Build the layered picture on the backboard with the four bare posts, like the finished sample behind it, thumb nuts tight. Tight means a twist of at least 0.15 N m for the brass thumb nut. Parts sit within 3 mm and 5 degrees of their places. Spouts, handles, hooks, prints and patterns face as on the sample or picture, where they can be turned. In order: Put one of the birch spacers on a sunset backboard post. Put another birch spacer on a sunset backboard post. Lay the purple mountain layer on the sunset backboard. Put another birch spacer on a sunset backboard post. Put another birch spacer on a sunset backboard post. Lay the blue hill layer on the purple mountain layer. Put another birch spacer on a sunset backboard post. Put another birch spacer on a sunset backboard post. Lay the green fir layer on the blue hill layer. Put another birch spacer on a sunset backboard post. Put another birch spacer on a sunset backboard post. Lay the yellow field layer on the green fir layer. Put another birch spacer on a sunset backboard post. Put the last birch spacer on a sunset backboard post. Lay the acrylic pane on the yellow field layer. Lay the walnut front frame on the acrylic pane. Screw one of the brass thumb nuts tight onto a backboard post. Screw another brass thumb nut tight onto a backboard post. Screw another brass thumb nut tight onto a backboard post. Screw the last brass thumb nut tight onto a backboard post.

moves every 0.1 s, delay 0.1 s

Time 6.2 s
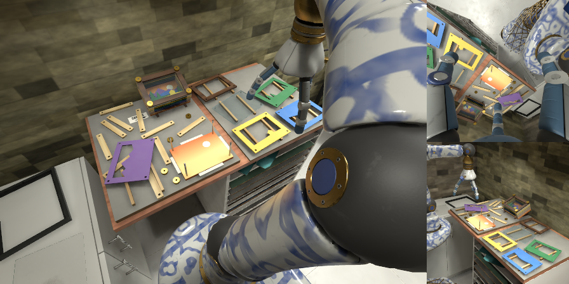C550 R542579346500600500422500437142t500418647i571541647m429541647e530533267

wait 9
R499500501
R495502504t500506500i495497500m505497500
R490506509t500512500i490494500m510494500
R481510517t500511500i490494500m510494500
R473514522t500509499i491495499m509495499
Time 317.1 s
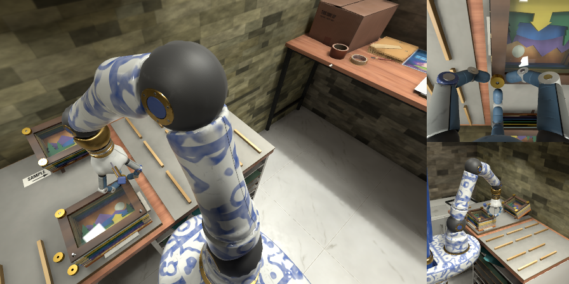C550 R431641331501600499406500465031t500476633i521512633m480512633e493535300

R501499500500446500500
R500500500500447500500
R500500500500448501500
R500500500500448501500
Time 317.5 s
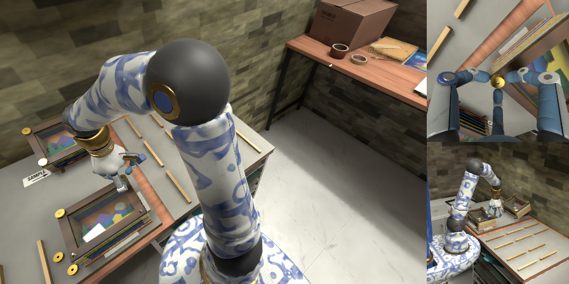C550 R431641330501600500462500407031t500476633i521512633m480512633e494535302

R500500500500448500500
R500500500500447500500
R500500500500447500500
R500500500500449500500t500503500i497498500m502499500e506503511
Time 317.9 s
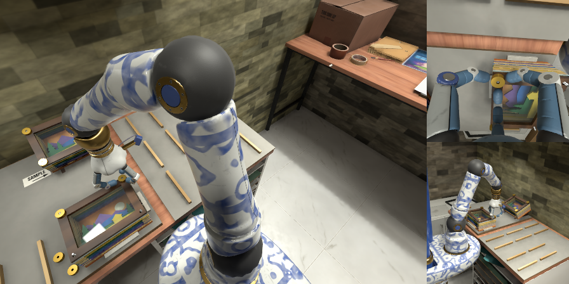C550 R431641330501600500541499409031t500476633i521512633m480512633e495536305

R500500500500459500500t500506500i496497500m504497500
R501500500500471500500i496497500
R500500500500485500500t500504500i495497500m504497500
R500501500500497500500t500499500i495498500m504498500
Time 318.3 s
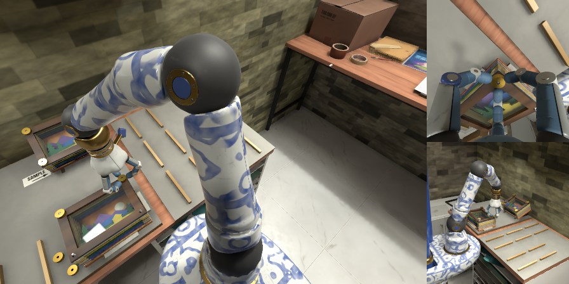C550 R431641330501600500583499444023t500481633i517510633m483509633e497537308

R500501500500511500500t500499499i499500499m501500500
R500501499500523500500t500501498i497498497m503499498
R500501500500537500500t500505497i495497496m506497496
R500500500500548500500t500506497i492496495m507496495
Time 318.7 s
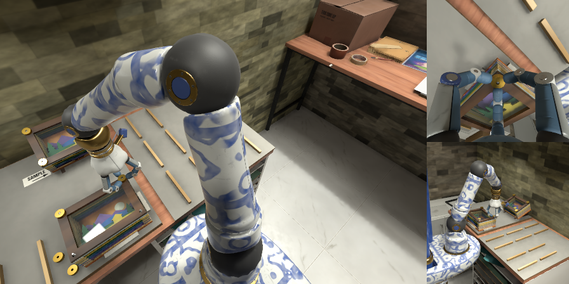C550 R431642330501600500568499426021t500481632i517509632m484509632e496536306

R499500500500553500500
R500500500500553500500
R500500500500553500500t500504498
R500500500500553500500
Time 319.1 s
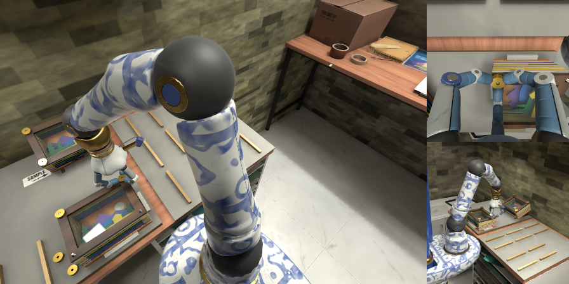C550 R431642330500600500494500400019t500482632i516509632m485508632e494536303

R500500500500553500500m506496497
R500500499500553499500
R500500500500553499500
R500500500500553500500
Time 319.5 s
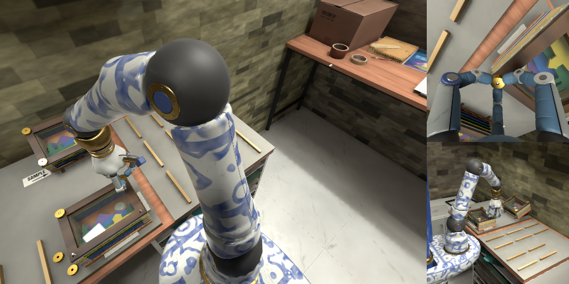C550 R431642330501600499423500436019t500482632i515508632m484508632e493535300

R500500500500553500500
R500500500500552500500
R500500499500553500500
R500500499500553500500i495496497m507497496
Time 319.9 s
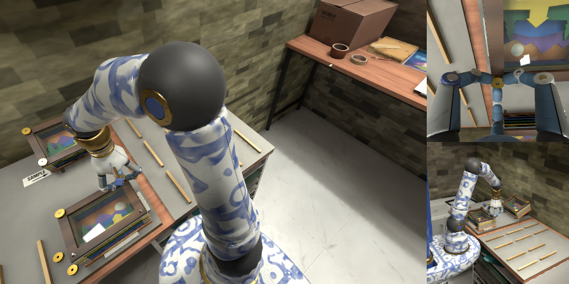C550 R431642330500600500401500511019t500482632i515509632m484508632e492535298

R500500499500553500500
R500500499500552500500
R500500499500553499500
R499500499500553499500
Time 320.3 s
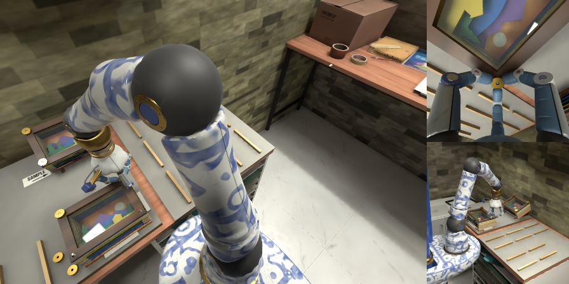C550 R431642330500600500440501580019t500482632i515508632m485508632e490535296

R499500499501552500500
R500500499501553500500
R499500499500553500500
R499500500500553500500m506495495
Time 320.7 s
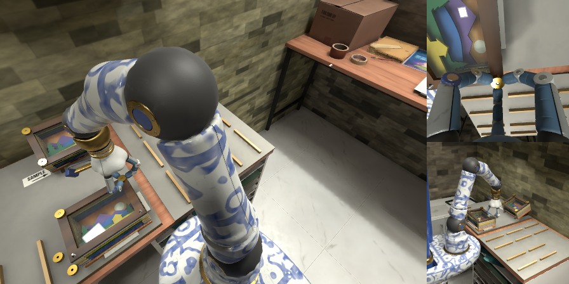C550 R431642330501600500517500598019t500482632i516508632m485509632e489535295

R499500500500553500500
R499500499500553500500
R499500500501553500500
R499500500501553500500
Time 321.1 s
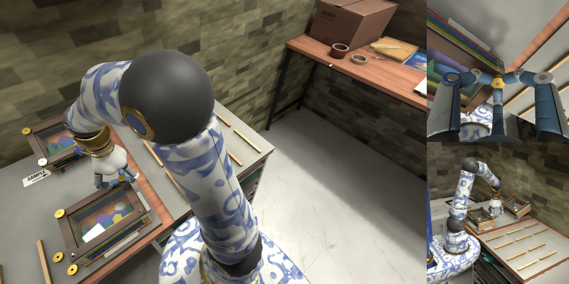C550 R431642330501600499583500555019t500482632i516508632m485509631e488535293

R499500500500553500500
R499500500500551500500i492498496m505494496
R499500500500542499500
R499500500500530500500
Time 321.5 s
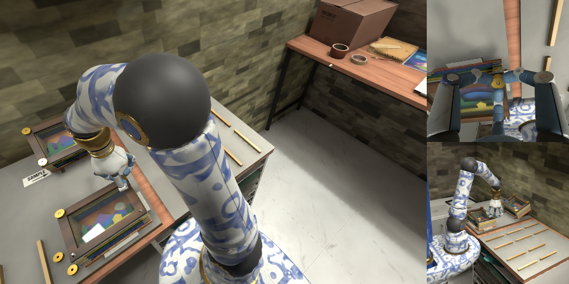C550 R431642330501600500598499481019t500482632i517507632m486510631e487535292

R500500500500516500500
R500500500
hold
hold
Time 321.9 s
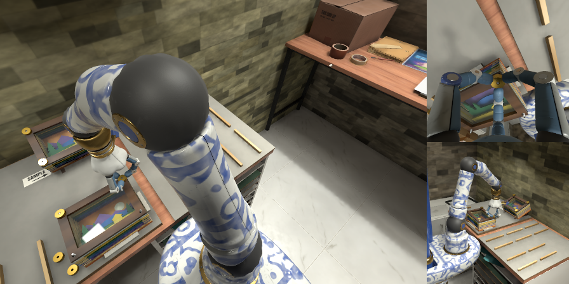C550 R431642330501600499592499461019t500482632i517507632m486509631e487535292

Rt500503499i493499497m503495497
R499499500500499500500t500501499i498500499m501498499
R500499500500490500500t500499500i501500500m499500500
R500499500500477500500i501501500m499500500
R500499500500464500500t500498500i501501500m498501500
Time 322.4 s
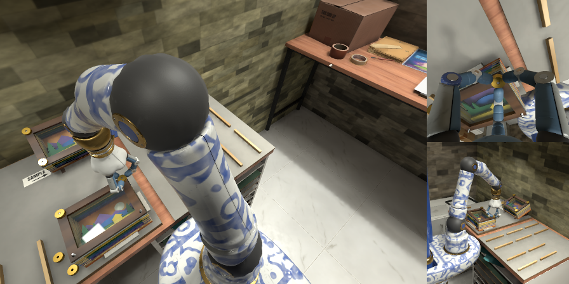C550 R431642330501600500596499472022t500481632i518508633m485510632e487535292

R500500500500454500500t500497500i502501500
R500500500500450500500t500496500i503501500m497502500
R500500500500449501500
R500500501499449501500i501502500
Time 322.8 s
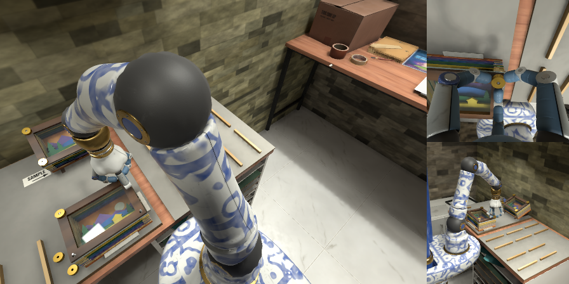C550 R431642330501600500591499541028t500478632i520509633m482511632e488535293

R500500501499448500500m498500500
R500500500500448500500i500502500
R501499500500449500500m499500501
R501499500500448500500i500501500m499500501
